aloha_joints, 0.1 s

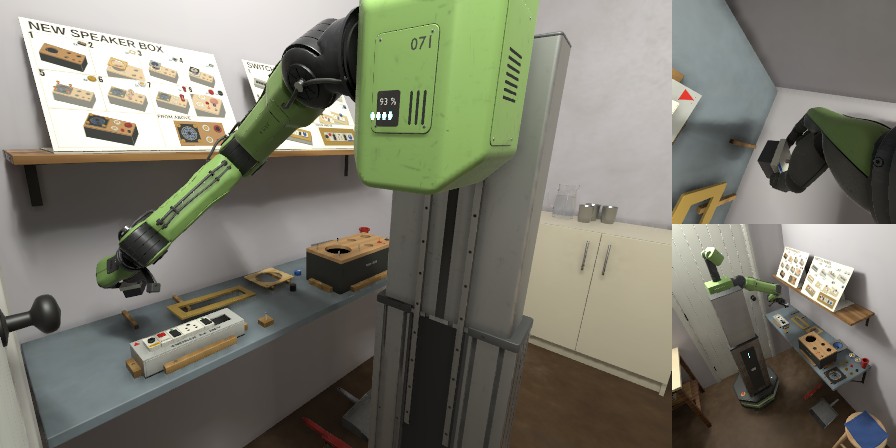R joints -35 62 92 -72 45, 205 -658 912, -57 -59 -57, 78 -60 -16, 25, tips 15 19 124, 15 73 125, 6 45 62, -10 43 56. Torso joints 830. Base. Camera 491 205 1271, -75 -61 -25, -64 77 3
[-0.611, 1.081, 1.597, -1.257, 0.781, 0.26, 0.015, 0.019, 0.124, 0.015, 0.073, 0.125, 0.006, 0.045, 0.062, -0.010, 0.043, 0.056, 0.830, 0.000, 0.000, 0.000]

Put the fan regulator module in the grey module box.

[-0.598, 1.046, 1.642, -1.387, 0.883, 0.10, 0.017, 0.043, 0.119, 0.018, 0.049, 0.119, 0.006, 0.045, 0.063, -0.010, 0.043, 0.056, 0.830, 0.000, 0.000, 0.000]
